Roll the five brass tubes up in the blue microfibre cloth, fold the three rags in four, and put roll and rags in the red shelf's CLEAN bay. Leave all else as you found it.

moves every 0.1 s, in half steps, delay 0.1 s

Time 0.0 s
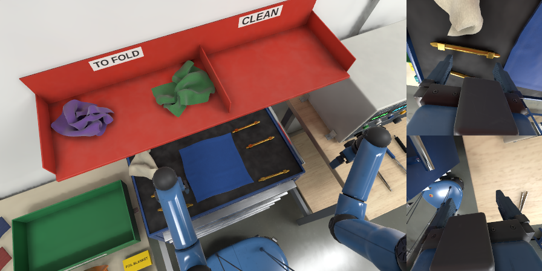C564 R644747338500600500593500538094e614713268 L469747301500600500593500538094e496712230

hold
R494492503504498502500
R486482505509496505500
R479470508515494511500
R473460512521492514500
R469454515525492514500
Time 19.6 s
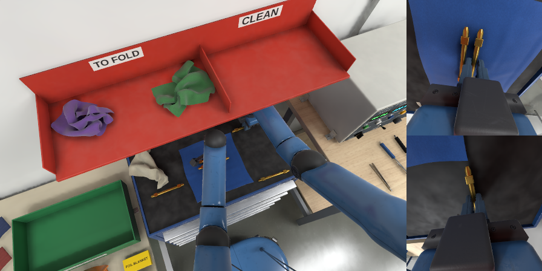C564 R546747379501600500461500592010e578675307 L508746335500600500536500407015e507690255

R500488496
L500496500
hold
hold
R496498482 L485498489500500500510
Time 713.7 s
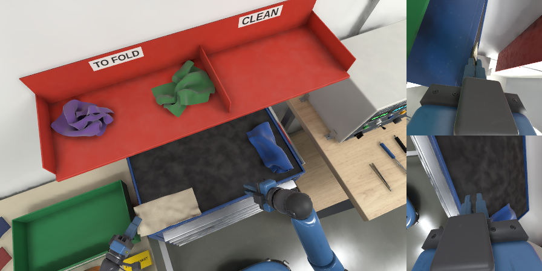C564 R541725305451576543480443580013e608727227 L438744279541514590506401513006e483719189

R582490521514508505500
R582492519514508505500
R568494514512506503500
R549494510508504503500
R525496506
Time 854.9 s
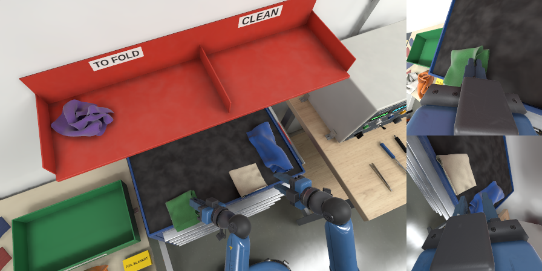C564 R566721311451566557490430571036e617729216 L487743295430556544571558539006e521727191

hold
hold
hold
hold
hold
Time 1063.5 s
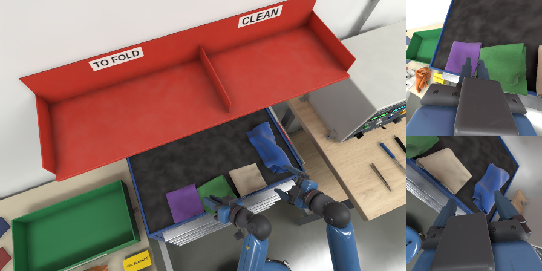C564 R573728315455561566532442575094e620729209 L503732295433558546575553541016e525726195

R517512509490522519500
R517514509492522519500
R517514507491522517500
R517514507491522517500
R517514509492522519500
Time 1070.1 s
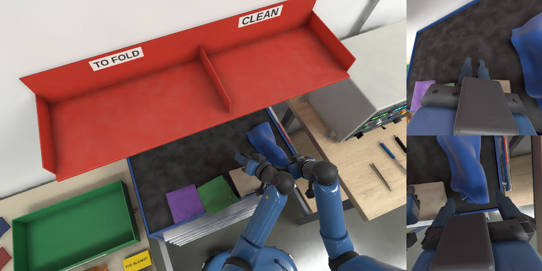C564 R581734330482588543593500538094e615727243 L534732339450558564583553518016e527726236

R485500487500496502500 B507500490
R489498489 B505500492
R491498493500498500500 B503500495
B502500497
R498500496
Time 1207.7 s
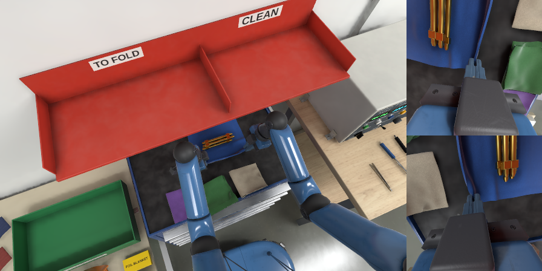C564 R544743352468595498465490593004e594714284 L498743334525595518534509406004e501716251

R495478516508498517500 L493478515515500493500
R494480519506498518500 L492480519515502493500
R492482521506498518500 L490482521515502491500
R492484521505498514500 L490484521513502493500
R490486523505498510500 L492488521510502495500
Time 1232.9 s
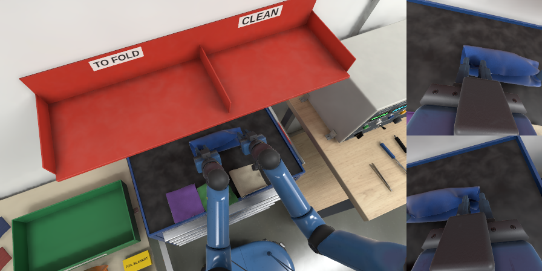C564 R539738367472562574594501535024e600725261 L495738348473561574594500535024e512726229

R518484458500500498500 L516482458
R515482463 L517484462500502502500
R508490477 L510490477
hold
R500502502
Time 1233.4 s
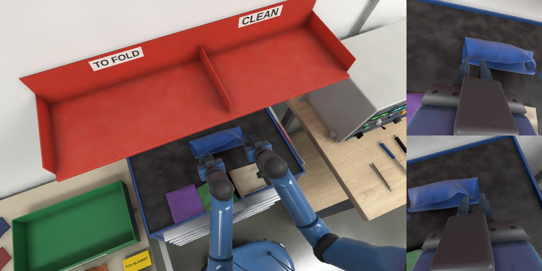C564 R543734357473562574594500535024e603727255 L499734339473561574594500534024e513728222

hold
hold
hold
L502498498
R500498498 L502498498
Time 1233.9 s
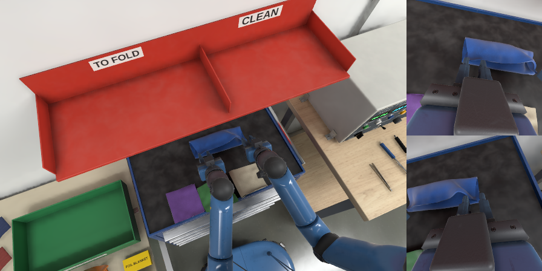C564 R543734358473562574594500535024e603727255 L498734339473561574594500534024e513728222

hold
hold
R496498498501496494540 L498500498498502500500
R492496497501490490540 L495498494498506500500
R487494493501484486540 L493496491500508498500
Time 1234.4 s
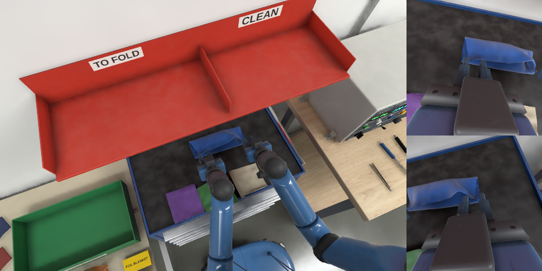C564 R543734358473562574593498536024e603727255 L498734339473562574594501533024e513728222

R485494491502478480540 L491496489500510498500
R483494491502476478540 L491494489500512500500
R483494493502478480540 L491494489500512500500
R483494493502478480500 L491496489498512500500
R483496491502478478500 L491496489498512500500
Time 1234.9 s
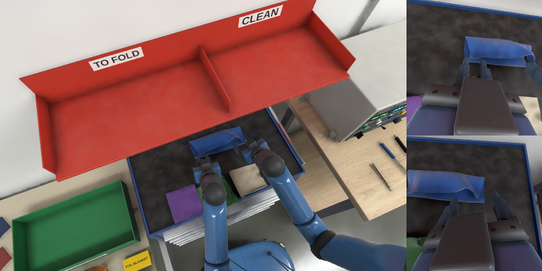C564 R539733356471566569583481553082e601726257 L496733336481562576597500524024e512728218

R485496493502478478500 L491496489500512500500
R485494493500478480500 L491496489500512500500
R483494491500478480500 L491496489500512500500
R483494491502478480500 L491496489498512500500
R485494493502478480500 L491496489498512500500
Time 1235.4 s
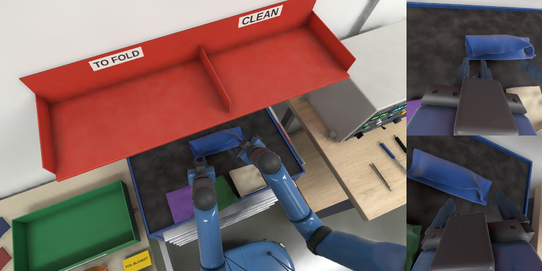C564 R534731354470571564564465568093e597725260 L494732333491563577599500512024e511729216

R486496495500478478500 L491494491500512500500
R482500500502478478500 L491496491500514498500
R478504502502478480500 L491500491500514498500
R476506504500478480500 L491500491500514500500
R476506504500478480500 L491500489500516500500
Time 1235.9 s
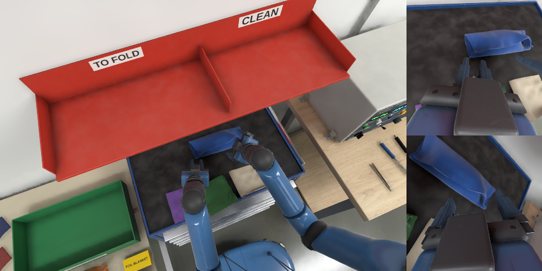C564 R529731353472576559540453579093e593723264 L491731330501563577600499499024e510729216

R478506504502478480500 L489500491502516500500
R478506504502478480500 L489500491502514500500
R478506506502478478500 L491500491500514500500
R478506504502478478500 L491498491500516500500
R478504504502478480500 L491498491500516500500
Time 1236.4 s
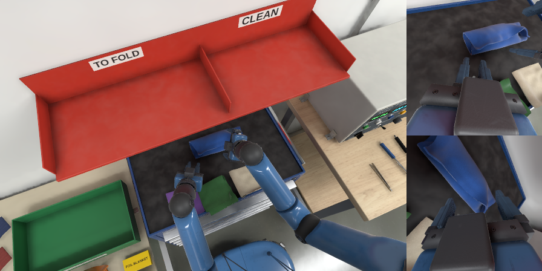C564 R523733354476580555511446584093e587719269 L489731328512563577599500485024e508729216

R478506506500478480500 L489500491500514500500
R478506506500478480500 L489500489500514500500
R478504506502478480500 L491500489502514500500
R482504504503482484500 L493500493502512500500
R488502501501486488500 L493498495500510500500
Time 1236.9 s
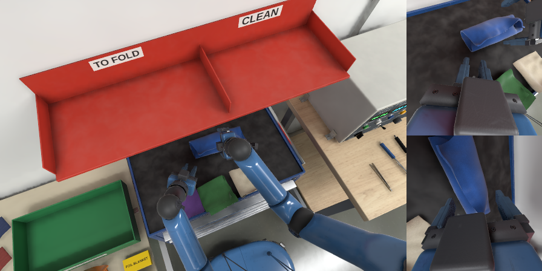C564 R517735356481584551482446582093e580715273 L486731325523562575596500471024e506728217

R494502501
R498500500500498498500
hold
hold
R500498500
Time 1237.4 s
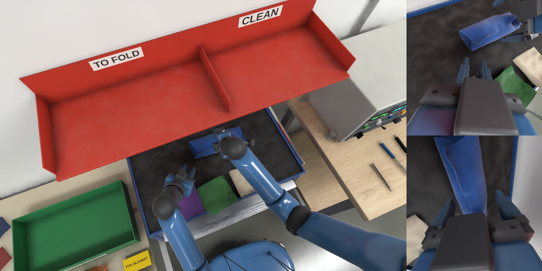C564 R515736356483585550473447580093e578714274 L485731324527562574594500466024e505728218

L500500498
R500500502
R500500502
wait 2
R500506502496500498500
R498514504492500497500
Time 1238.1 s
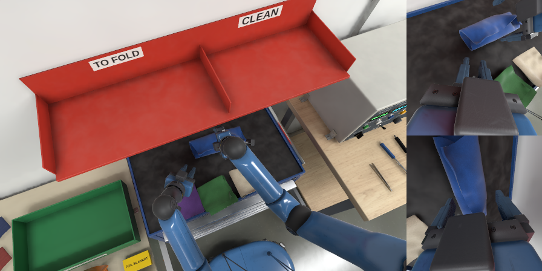C564 R515735356483585550474447580093e578714274 L485731324526562574594500466024e505728218

R499520506486500495500
R499524508481500494500
R497524508481500494500
R497520508481500494500
R497516508481500494500
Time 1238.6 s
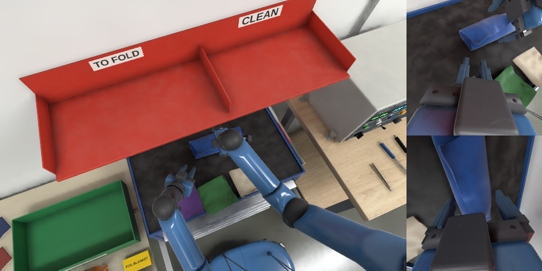C564 R514741358487592538471460587093e575709280 L485731324526562574594500467024e505728218

R499514506479500494500
R498512504479500494500
R498512504481500494500
R498510504481500494500
R498508502481500494500
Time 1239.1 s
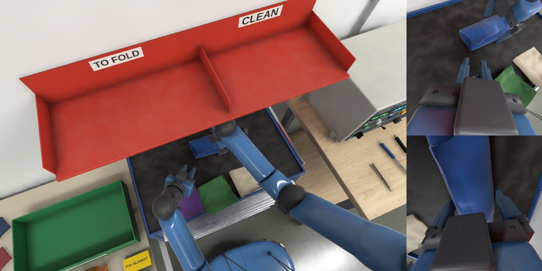C564 R513746360494598520469479593093e570699289 L485731324526562574594500467024e505728218

R500508502481500494500
R500508502482500496500
R498506502486500495500
R500504500490500497500
R500500500494500499500
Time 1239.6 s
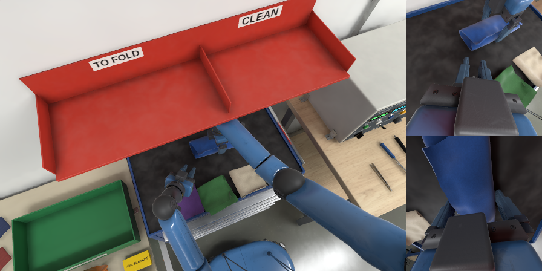C564 R513748361499600503469497595093e565686298 L485731324526562574594500467024e505728218

hold
hold
hold
R500500500500500500497
hold
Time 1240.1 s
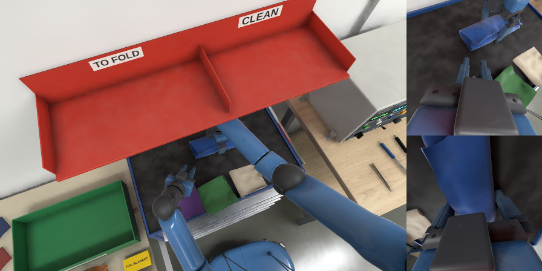C564 R513748361500600500469500595093e564683300 L485731324526562574594500466024e505728218

R500500500
R500500498500500500497
hold
R500500500500500500497
hold
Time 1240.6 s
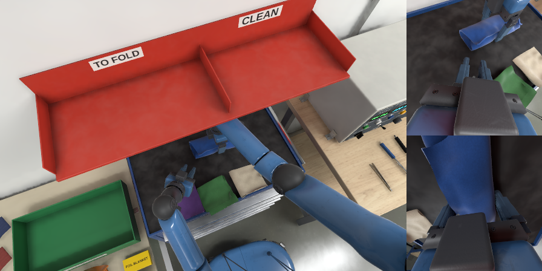C564 R513749361500600500469500595084e564683300 L485731324526562574594500466024e505728218

R500498500500500500497
hold
R500500500500500500497
hold
R500498500500500500497
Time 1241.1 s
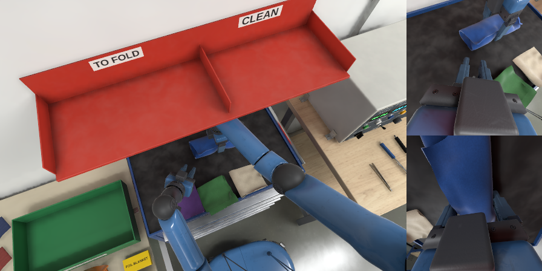C564 R513749361500600500469500595079e564682300 L485731324526562574594500466024e505728218

hold
R502500500500500500497
hold
R500500500500500500497
hold
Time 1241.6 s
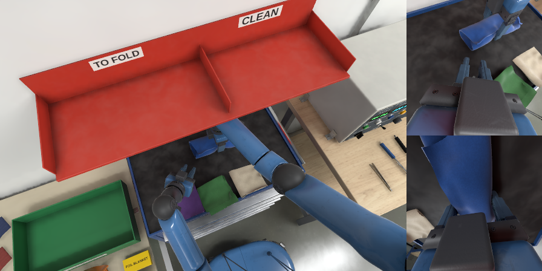C564 R513749361500600500469500595070e564683300 L485731324526562574594500466024e505728218

R500498498
hold
hold
R498502500
hold
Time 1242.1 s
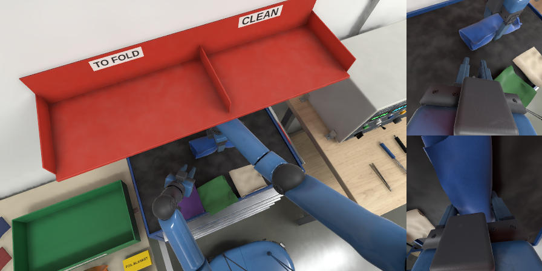C564 R513749361500600500469500595070e564683300 L485731324526562574594500466024e505728218

hold
hold
R502500498500500500497
hold
hold
hold
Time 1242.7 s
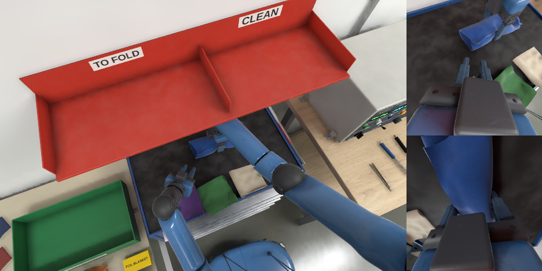C564 R513749361500600500469500595070e564683300 L485731324526562574594500466024e505728218

R500498500500500500497
hold
R500500500500500500497
hold
R500498500500500500497
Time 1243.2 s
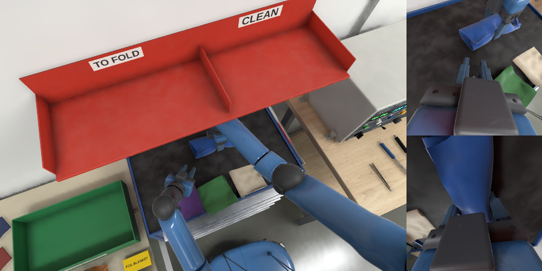C564 R513749361500600500469500595061e564683300 L485731324526562574594500466024e505728218

hold
R500500500500500502497
hold
R500500500500500500497
hold
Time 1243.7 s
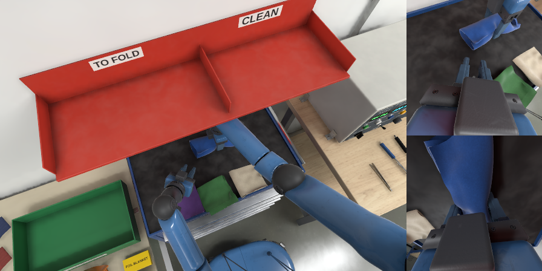C564 R513749361500600500469500595056e564683300 L485731324526562574594500466024e505728218

R500500498500500500497
hold
R500498500500500500497
hold
R500498500500500500497
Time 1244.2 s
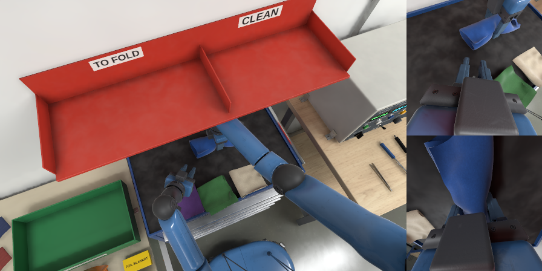C564 R513749361500600500469500595051e564683300 L485731324526562574594500466024e505728218

hold
R500500500500500500497
hold
R500498500502500500497
hold
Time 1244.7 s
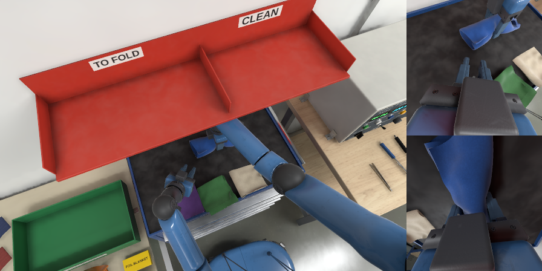C564 R513749361500600500469500595051e564683300 L485731324526562574594500466024e505728218

hold
hold
hold
R500500500500500500494
hold
R500500500500500500494
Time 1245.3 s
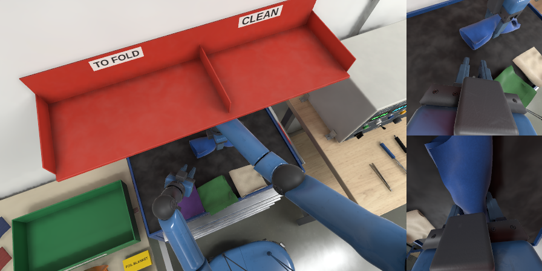C564 R513749361500600500469500595050e564683299 L485731324526562574594500466024e505728218

hold
hold
R500498500
R502496500
R502494498
R502492498
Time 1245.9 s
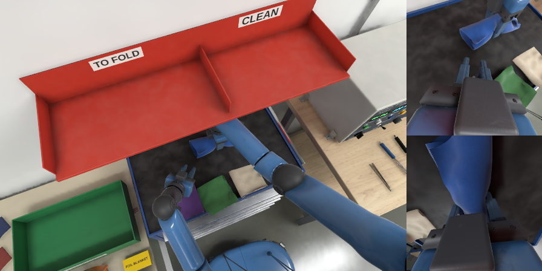C564 R513748361500600500469500595049e564683299 L485731324526562574594500466024e505728218

R502492496500500500504
R502492496
R500492498500500500504
R502494498
R502496500500500500504
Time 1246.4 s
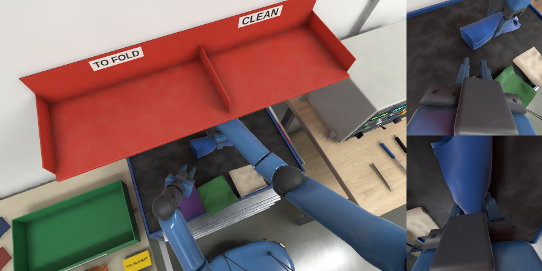C564 R513746360500600500469500595046e565685299 L485731324526562574594500466024e505728218

R500500500500500500504
R500500500500500500504
R500500500500500500504
R500500500500500500504
R500502500500500500504
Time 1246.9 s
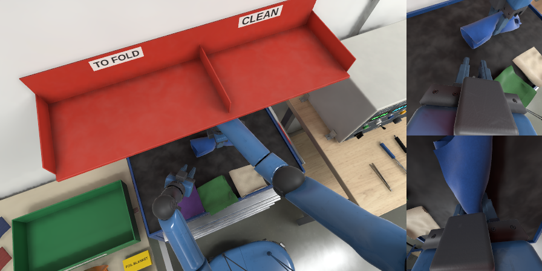C564 R513746360500600500469500595033e565685299 L485731324526562574594500466024e505728218

R500504500500500500504
R500502500500500500504
hold
R500504500
R500504500500500500504
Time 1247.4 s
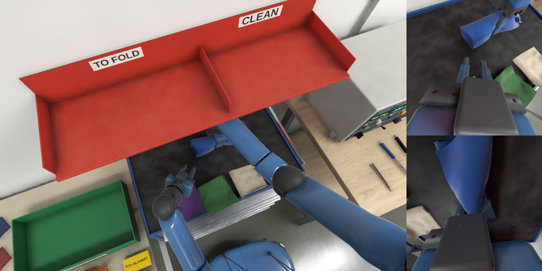C564 R513745360500600500469500595030e565685299 L485731324526562574594500466024e505728218

hold
hold
hold
hold
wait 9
R500502500
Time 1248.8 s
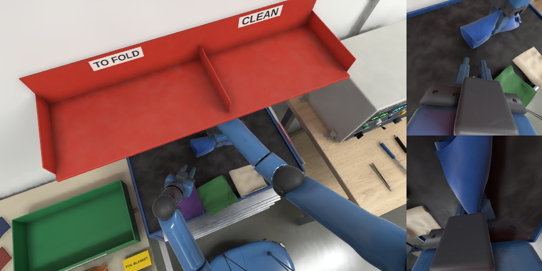C564 R513745360500600500469500595029e564685299 L485731324526562574594500466024e505728218

R502496500
R502496498
R500496498500500500504
R500494498
R502494498
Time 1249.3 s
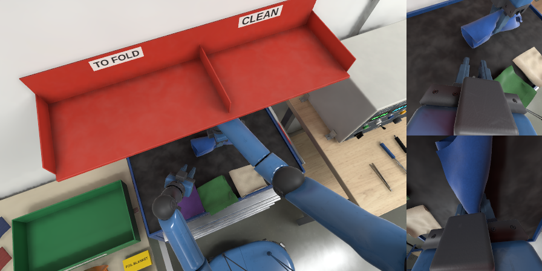C564 R513744360500600500469500595028e565685298 L485731324526562574594500466024e505728218

R502496498500500500504
R500496498
R500494498
hold
hold
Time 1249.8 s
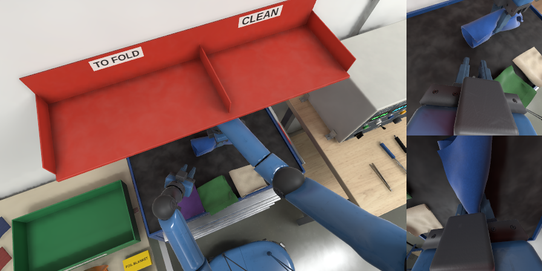C564 R513743359500600500469500595027e565686298 L485731324526562574594500466024e505728218

hold
hold
hold
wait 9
R502498496502500502500
R503496492504500504500
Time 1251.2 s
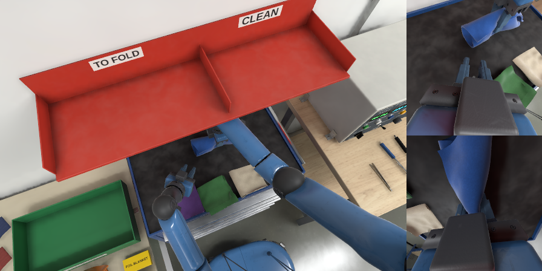C564 R513743359500600500469500595027e565686298 L485731324526562574594500466024e505728218

R505496488508500503500
R505494486510500503500
R507494483510500503500
R507494483510500503500
R506494481510500505504
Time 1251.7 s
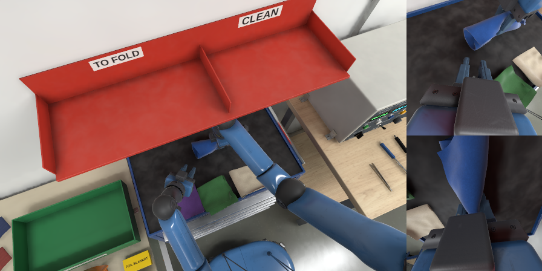C564 R515742356497600509469490595024e569696292 L485731324526562574594500466024e505728218

R506492481510500503504
R509492483510500503500
R509490483510500503500
R507492483508500503504
R503494488506500501500
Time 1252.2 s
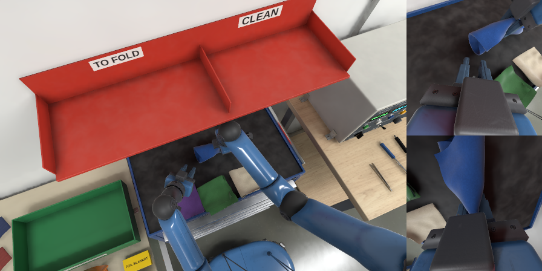C564 R517740351493598519470480593023e573705284 L485731324526562574594500466024e505728218

R501496494
hold
hold
hold
hold
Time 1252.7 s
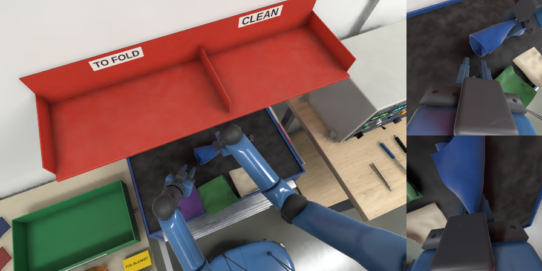C564 R517740350493598521470478593023e574707282 L485731324526562574594500466024e505728218

hold
hold
hold
hold
hold
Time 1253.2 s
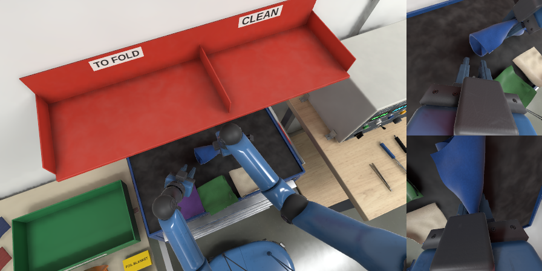C564 R517740350493598521470478593023e574707282 L485731324526562574594500466024e505728218

hold
hold
hold
hold
hold
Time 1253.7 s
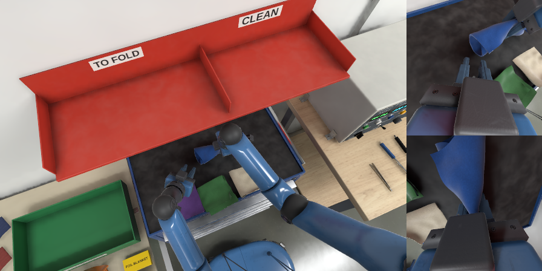C564 R517740350493598521470478593023e574707282 L485731324526562574594500466024e505728218

hold
hold
hold
hold
hold
